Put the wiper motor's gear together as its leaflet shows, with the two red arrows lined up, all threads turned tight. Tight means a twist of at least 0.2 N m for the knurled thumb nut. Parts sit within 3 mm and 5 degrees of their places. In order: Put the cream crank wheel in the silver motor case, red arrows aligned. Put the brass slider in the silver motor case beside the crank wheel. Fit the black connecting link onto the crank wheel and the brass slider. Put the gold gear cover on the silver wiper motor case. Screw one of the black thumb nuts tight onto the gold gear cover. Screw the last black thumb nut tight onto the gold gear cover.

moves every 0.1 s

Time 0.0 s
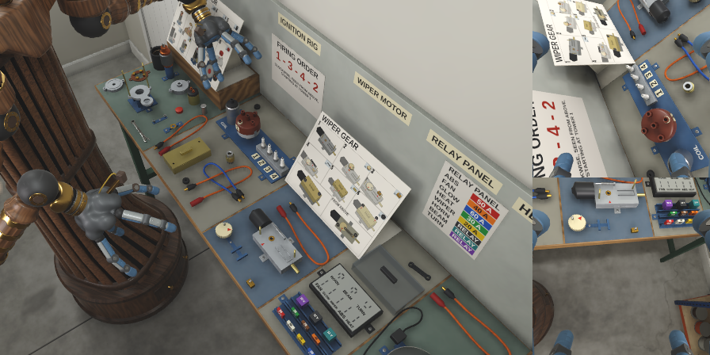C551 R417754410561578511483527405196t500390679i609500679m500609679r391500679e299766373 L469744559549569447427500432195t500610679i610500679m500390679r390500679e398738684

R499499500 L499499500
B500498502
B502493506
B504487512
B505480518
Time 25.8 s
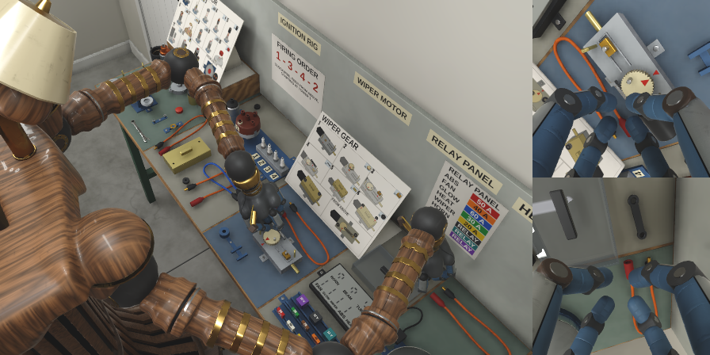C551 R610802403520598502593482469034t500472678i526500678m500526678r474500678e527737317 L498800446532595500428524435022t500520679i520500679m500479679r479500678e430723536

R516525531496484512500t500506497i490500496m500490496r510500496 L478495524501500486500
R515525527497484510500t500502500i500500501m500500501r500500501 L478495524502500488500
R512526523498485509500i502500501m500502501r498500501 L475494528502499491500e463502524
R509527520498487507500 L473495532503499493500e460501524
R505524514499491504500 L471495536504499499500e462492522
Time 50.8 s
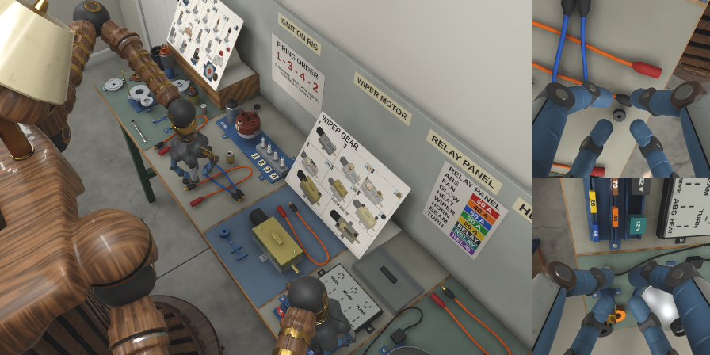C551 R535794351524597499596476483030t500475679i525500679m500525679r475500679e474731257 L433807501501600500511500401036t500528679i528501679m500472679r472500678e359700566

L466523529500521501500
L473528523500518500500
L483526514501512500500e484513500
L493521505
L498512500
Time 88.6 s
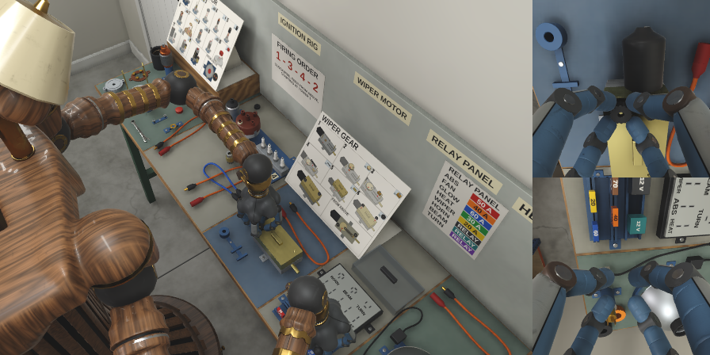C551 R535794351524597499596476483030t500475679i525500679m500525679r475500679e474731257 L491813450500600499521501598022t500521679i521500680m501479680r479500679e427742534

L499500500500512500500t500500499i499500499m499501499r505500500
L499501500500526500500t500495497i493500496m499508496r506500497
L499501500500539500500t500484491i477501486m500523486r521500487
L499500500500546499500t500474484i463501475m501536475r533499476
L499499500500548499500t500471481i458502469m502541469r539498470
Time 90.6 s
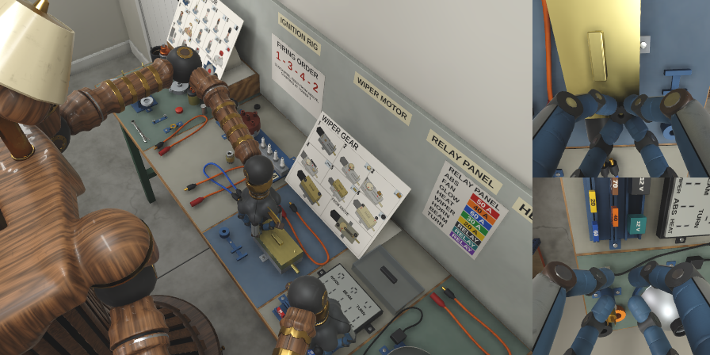C551 R535794351524597499596476483030t500475679i525500679m500525679r475500679e474731257 L490814450499600501479501402016t500518678i518497678m493482678r482502678e433719533

L499499499499541500500t499472481i461509470m513540469r538494470
L499499499499533500500
L499499499499526500500t499472481m514540469r538493470e500501500
L499499499499524500500
L499499499499523500500
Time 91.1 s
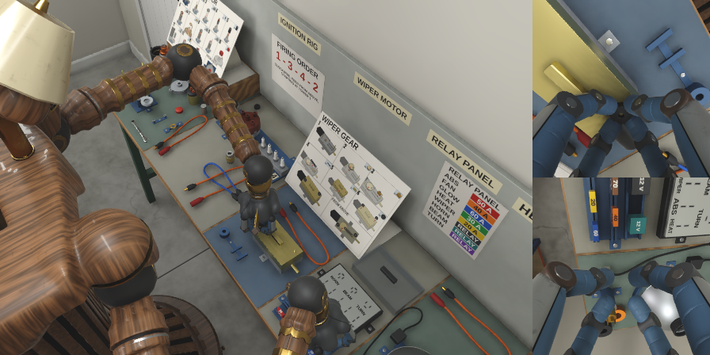C551 R535794351524597499596476483030t500475679i525500679m500525679r475500679e474731257 L490814450499600501421500439016t500518678i518498678m495482678r482502678e434717533

L499499499500523500500t499472481i461510470m516540470r538492471
L499499499500522500500t499472481
L499499499500514500500t498472481i461511470m517540469r538491471
Lt498472481
Lt498472481m518540469
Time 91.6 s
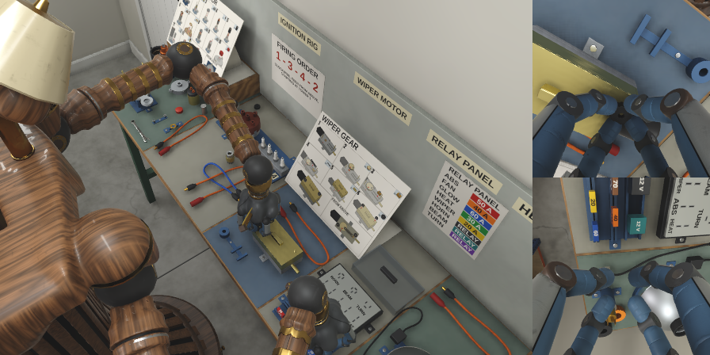C551 R535794351524597499596476483030t500475679i525500679m500525679r475500679e474731257 L490814450500600501407500464016t500518678i518498678m495482678r482502678e434715533

Lt498472481i461512470
L499499499499502500500t498472481r538490471
L499499499499509500500t498472481
L498499499500516500500t498472481
L498499499500519500500t498472481m514539470
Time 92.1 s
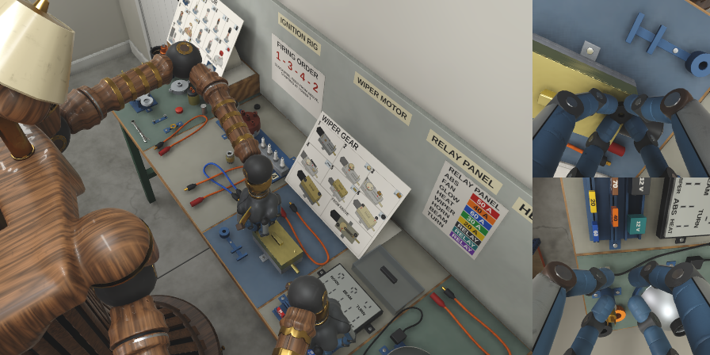C551 R535794351524597499596476483030t500475679i525500679m500525679r475500679e474731257 L490814451500600500403500475016t500518678i518499678m499482678r482501678e434715533

L499499499500519500500t498472481
L499499499500513500500t498472481i461512470m515539470
Lt498472480i460513469r538489470
Lt498472481i461513470
Lt498471481
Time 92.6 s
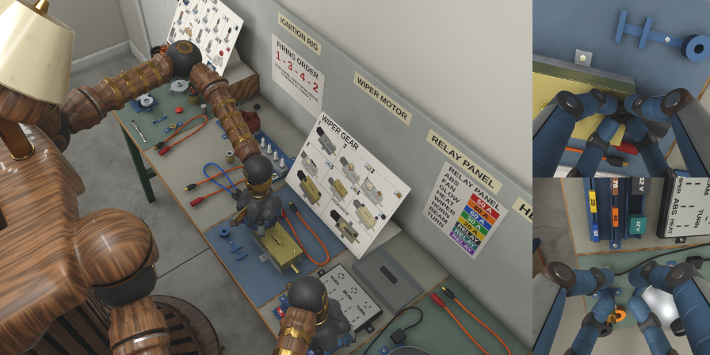C551 R535794351524597499596476483030t500475679i525500679m500525679r475500679e474731257 L490814450500600501400500492016t500518678i518499678m499482678r482502678e434714533

L498499499500500500500t498478486i467506478m508533477r530496479
L498499499500497500500t499492496i489504494m504511494r511496494
L498498499500495500500t500501500i501500500m500499500r500499500
L498499499500496500500t500501500r499500500
Lt500501499i501500499m501499499r499500499
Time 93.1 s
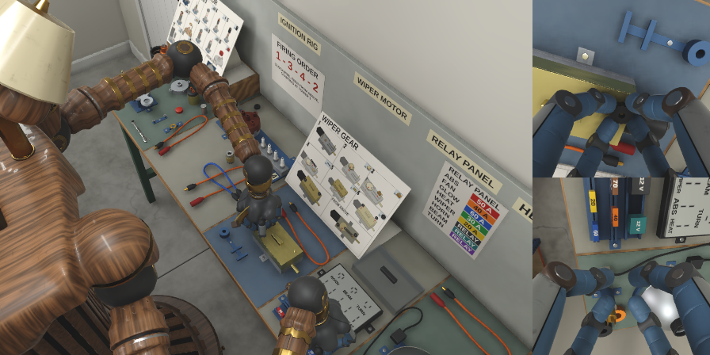C551 R535794351524597499596476483030t500475679i525500679m500525679r475500679e474731257 L490813450500600501401500486021t500520679i520498679m498480679r479502679e434714533

Lt500502499i502501499m501499499r499500499
Lt500505500i506501500m502495500r496499499
Lt500507500i507501500m502492500r493498499
Lt500505500i506501501r494498500
L499499501t500502500m500497500r497499501
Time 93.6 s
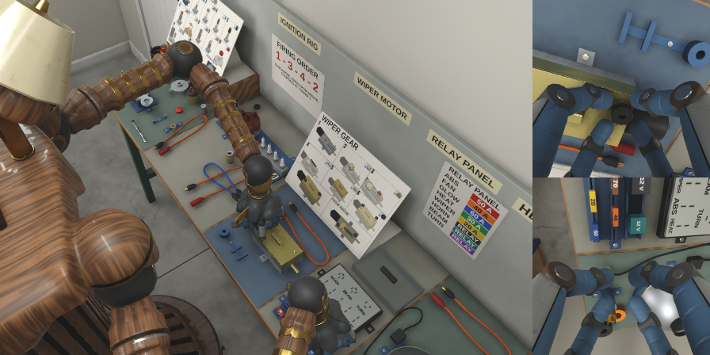C551 R535794351524597499596476483030t500475679i525500679m500525679r475500679e474731257 L490813450499600501401499486036t500527678i527500679m500472678r472500678e434714533

hold
hold
hold
L498490501
L498480503500498499500t500501500i501500500m500499500
L496472513500493498500
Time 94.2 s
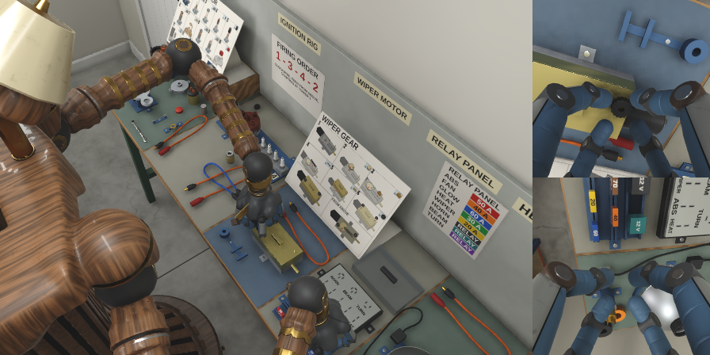C551 R535794351524597499596476483030t500475679i525500679m500525679r475500679e474731257 L490809451500600501401500485036t500528679i528500679m500472678r472500679e433711534

L493469525500487495500e477485520
Re503500502 L490473534500484489500
L489479538500484483500
L489484540501485479500e451493532
L488488540502485478500e449504530
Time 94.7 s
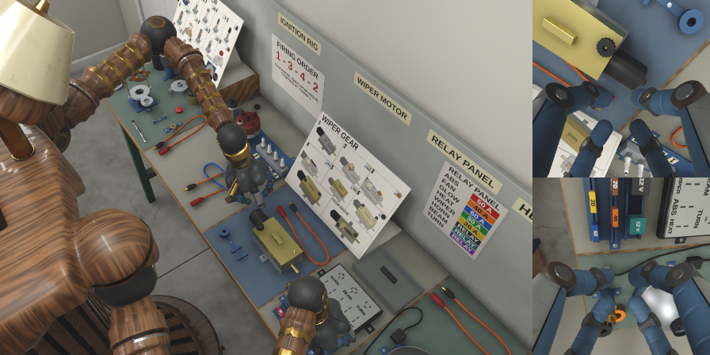C551 R535794352524597499596476483030t500475679i525500679m500525679r475500679e474731257 L487796469524597504412524459037t500528678i528500679m500471678r472500679e412703550

L489489542502486479500e448505527
L490490545502486481500e448509523
L491491549501485486500e450509519
L492492552500485491500
L493493554500486495500
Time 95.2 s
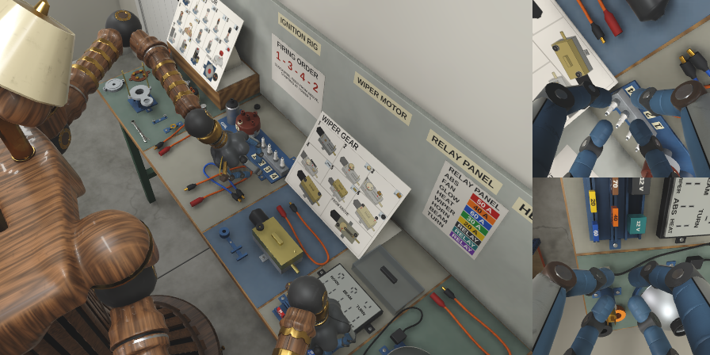C551 R535794351524597499596476483030t500475679i525500679m500525679r475500679e474732257 L484791493549586515436547440037t500528678i528500679m500471678r472500679e384707562

L494495554500486498500
L495495554499486498500
L495497554499486498500
L495498554499487498500
L496499554499488498500
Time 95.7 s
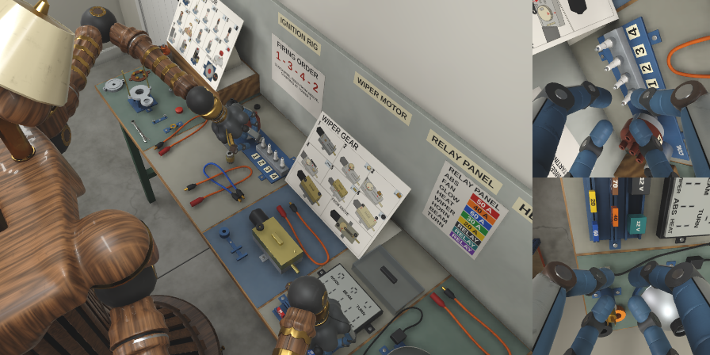C551 R535794351524597499596476483030t500475679i525500679m500525679r475500679e474732257 L482788526547584527458548423037t500528679i528500679m500471678r472500679e365706566

L497501555500488498500
L498502555500488498500
L499503554499488497500
L500505553499488497500
L500507553498489499500e494511501
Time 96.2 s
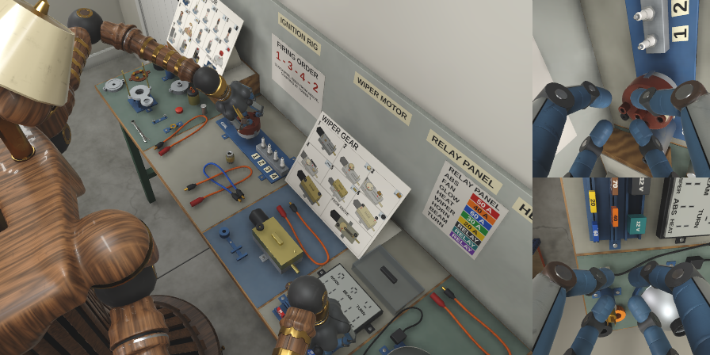C551 R535794351524597499596476483030t500475679i525500679m500525679r475500679e474732257 L482790557543583536479548415037t500528679i528500679m500471678r472500679e355708566

L501508554496490502500e500508501
Re502499500 L502510554492491507500e513501500
L503513552488492511500
L504511546486495513500
L503511539487498513500
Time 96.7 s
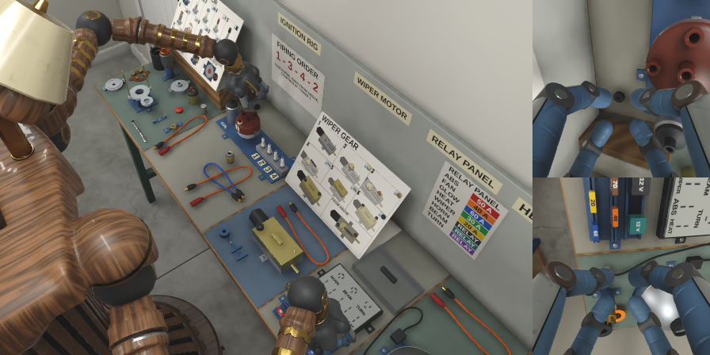C551 R535794352524597499596476483030t500475679i525500679m500525679r475500679e474731257 L483797586524594525487529405037t500528679i528500679m500471678r472500679e363709566

L503513534488500512500
L502517531490500510500
L502520529491500508500
L501524527493500507500
L501532523496500505500
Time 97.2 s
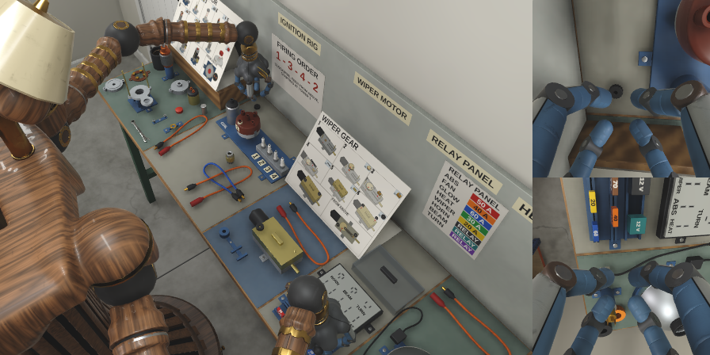C551 R535794351524597499596476483030t500475679i525500679m500525679r475500679e474731257 L484808602506600505483505402037t500528678i528500679m500471678r472500679e384718562

L500537517
L499531510500499501500
L499519504
L499508500
hold
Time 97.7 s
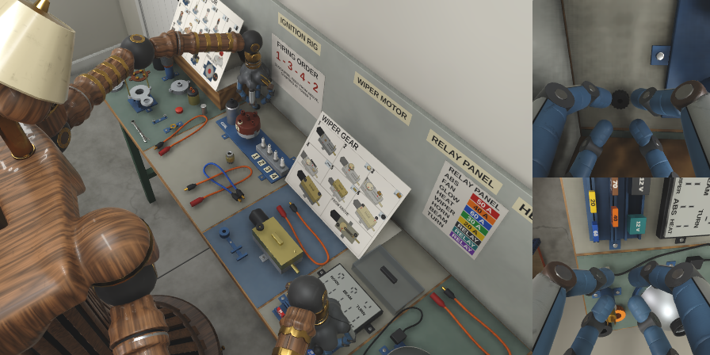C551 R535794351524597499596476483030t500475679i525500679m500525679r475500679e474731257 L485822607503600502484503401037t500528679i528500679m500471678r472500679e392726559

L498499500
hold
L499501500
L500506501501501499500
L500510501
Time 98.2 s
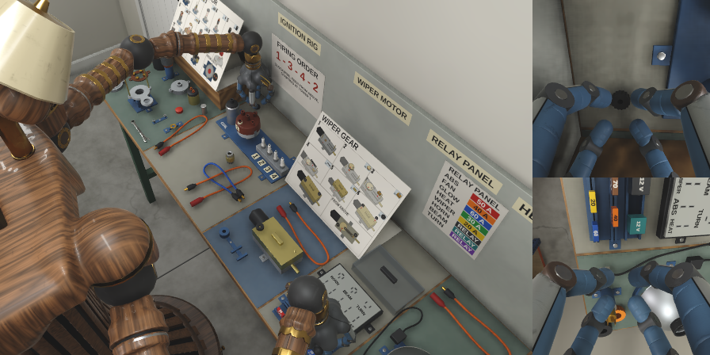C551 R535794351524597499596476483030t500475679i525500679m500525679r475500679e474731257 L485822607503600503483503401037t500528679i528500679m500471678r472500679e392727559

L500511501
L500510500
L499509500
L498507500
hold
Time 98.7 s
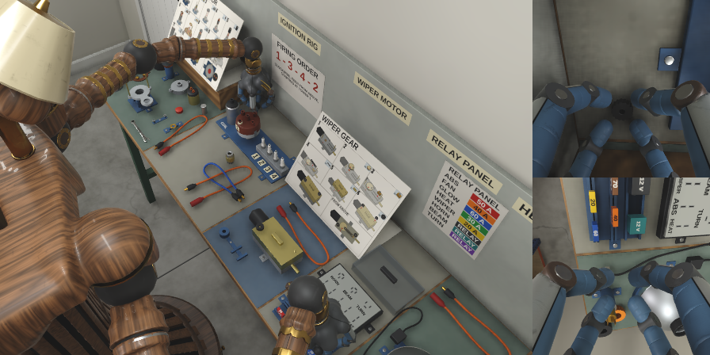C551 R535794351524597499596476483030t500475679i525500679m500525679r475500679e474731257 L486828608504600503483504402037t500528679i528500679m500471678r472500679e393730557

hold
Lt500497500i496500500m500503500r504500500
L499500500t500496500i495500500m500504500r505500500
Lt500496500i495500500m500504500r505500500
L499500499t500496500i494500500m500504500r505500500
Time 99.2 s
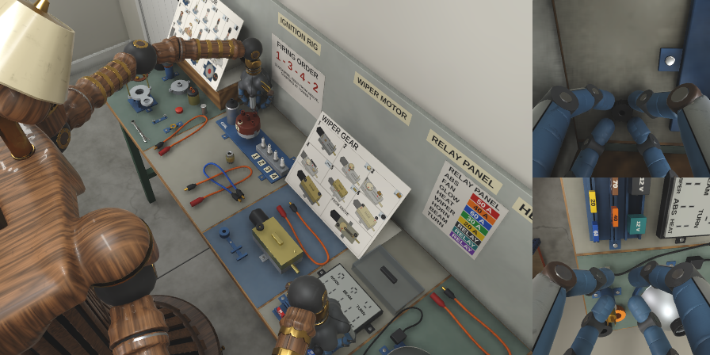C551 R535794351524597499596476483030t500475679i525500679m500525679r475500679e474731257 L485829608504600504483504402030t500524679i523500679m500475679r477500679e394730557

Lt500496500i495500500m500504500r505500500
Lt500496500i494500499m500505500r506500499
Lt500496500i499500499m500505500r501500499
Lt500501500m500505500r500500499
Lt500499499i496500498m500502499r504500498
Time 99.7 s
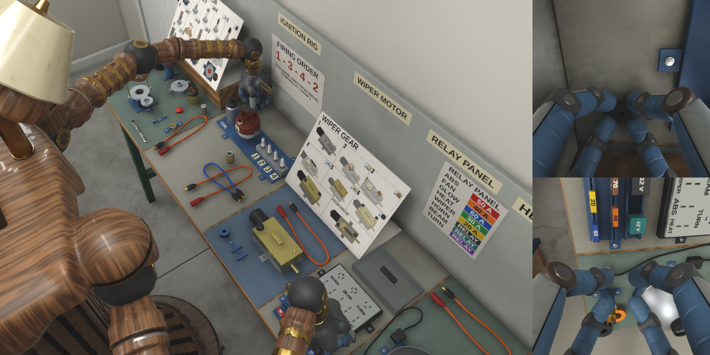C551 R535794351524597499596476483030t500475679i525500679m500525679r475500679e474731257 L485829608504600504483504402022t500521679i521500679m500480679r479500679e394730557

Lt500494497i490500496m500507496r510500496
Lt500490495i485500493m500511493r515500493
Lt500489495i484500492m500514492r516500492
Li484500492r515501492
Lm499513493
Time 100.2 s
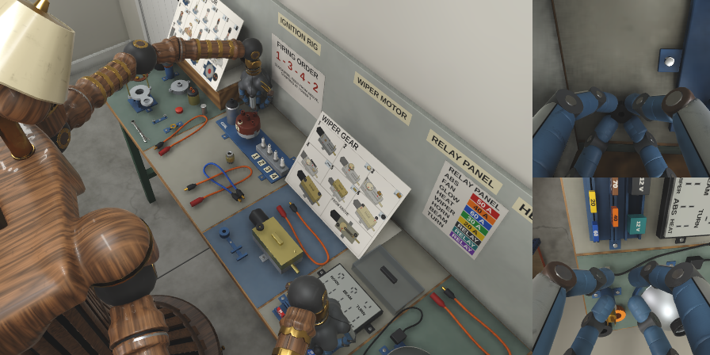C551 R535794351524597499596476483030t500475679i525500679m500525679r475500679e474731257 L485829608504600504483504402019t500520679i520500679m500481678r481499679e394730557

hold
hold
L498491499
L499481498500499499500
L500468495501495498500
L500459489501490498500
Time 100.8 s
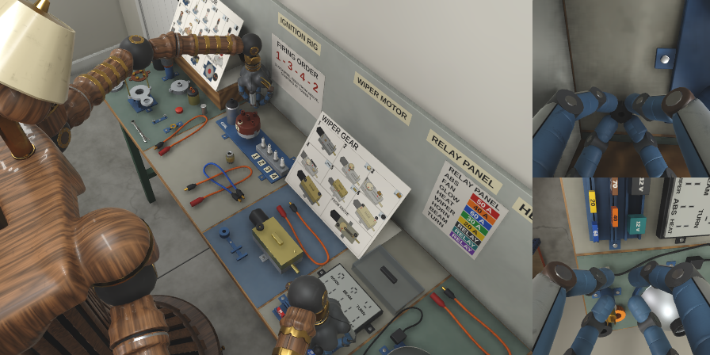C551 R535794352524597499596476483030t500475679i525500679m500525679r475500679e474731257 L486821607505600505486505401019t500520679i519500679m500481678r481499679e390726559

L501457481502483496500
L503460475504477492500
L503467472506477488500e470481509
L503475471507480485500e465495507
L503479470508481483500r514502492e467502505
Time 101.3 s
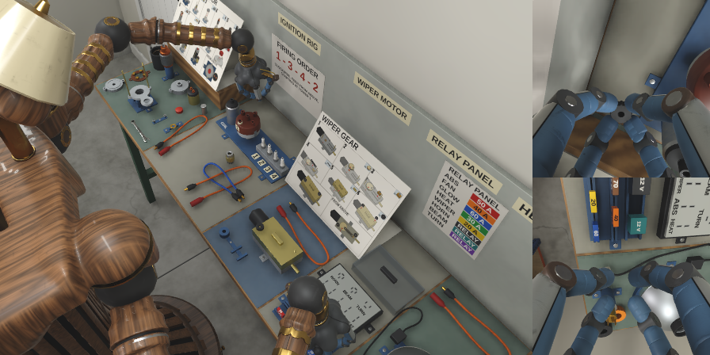C551 R535794351524597499596476483030t500475679i525500679m500525679r475500679e474731257 L488802594519596519525514404019t500520679i519500679m500481678r481499679e373714565

L504480467507480482500
L504483463504480480500
L505485460501480480500
L507484455497479480500
L508485450492478481500
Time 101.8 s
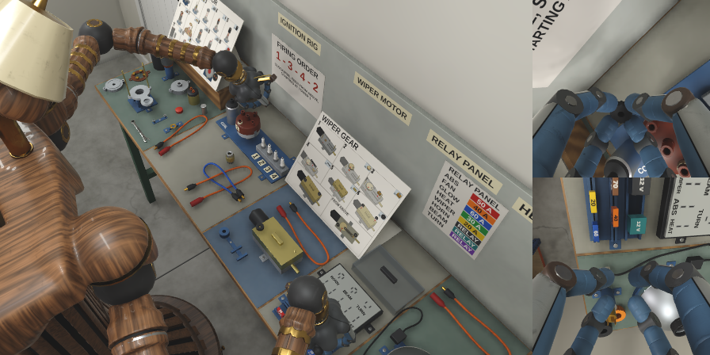C551 R535794351524597499596476483030t500475679i525500679m500525679r475500679e474730257 L492791573541584536564502423019t500520679i519500679m500481678r481500678e361718566

L508487448487478484500
L509489448484479487500
L509491447483479489500
L509493447482479490500t500490494i484499491m498512493r514503493
L509495447482480490500
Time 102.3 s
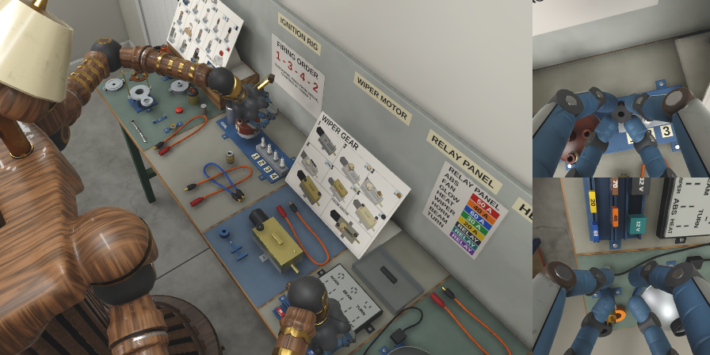C551 R535794351524597499596476483030t500475679i525500679m500525679r475500679e474730257 L497785543548582530585465460019t500520679i519500679m500481678r481500678e367734563

L509496447482480490500
L509497447482480491500
L509498447482480492500
L509499447481480492500
L509500447481480493500i485501492m500512493r515501492
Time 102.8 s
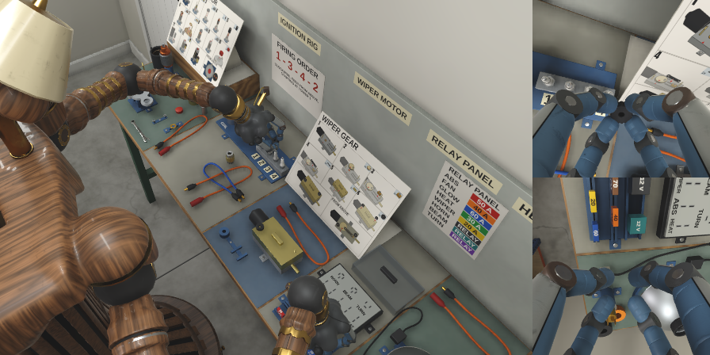C551 R535794351524597499596476483030t500475679i525500679m500525679r475500679e474730257 L503784513552583520583445510019t500520678i519499678m499481678r481500679e382753554

L509502448481480494500
L509503447481480494500
L508503447481480494500
L508505447480479495500e530531469
L509506448480479497500e531521473
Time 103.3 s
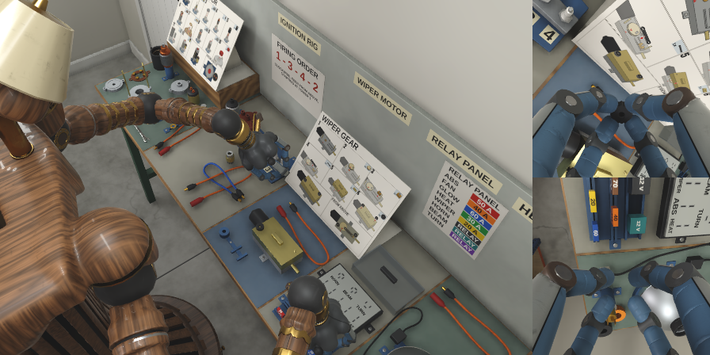C551 R535794351524597499596476483030t500475679i525500679m500525679r475500679e474731257 L508786483555583510563451560019t500520678i519500679m499481678r481500679e398771538

L509506448480479500500e533502481
L509507448480478506500e542481486
L510509448481476513500e553468485
L511510450483474520500e561456480
L511511451486473524500e563449474
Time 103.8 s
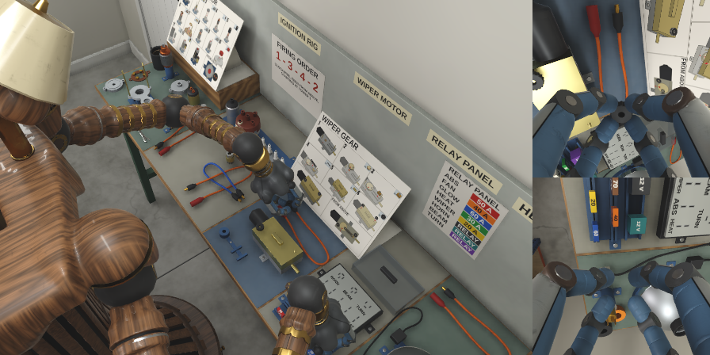C551 R535794351524597499596476483030t500475679i525500679m500525679r475500679e474731257 L513791456540592502535483592019t500520678i519500679m499481678r481500679e424760528

L510513452490470525500e560449466
L510516455494469523500e551468455
L508521462496472515500e533495456
L504527470498478507500
L501525484499488502500
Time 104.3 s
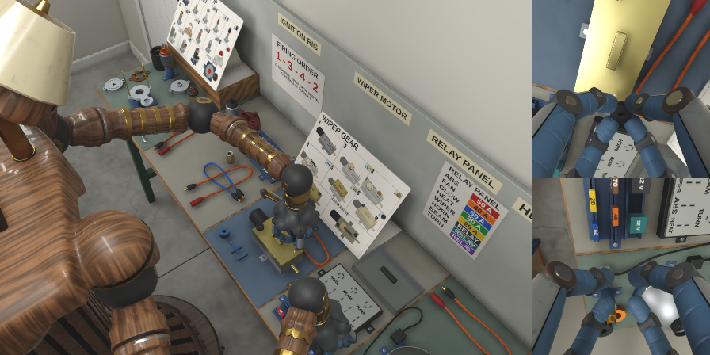C551 R536794351524597499596476483030t500475679i525500679m500525679r475500679e475731257 L517802432502600500484500599019t500520678i519500679m499481678r481500679e446748507

L499520496
L499510501
L499503501500500499500
hold
hold
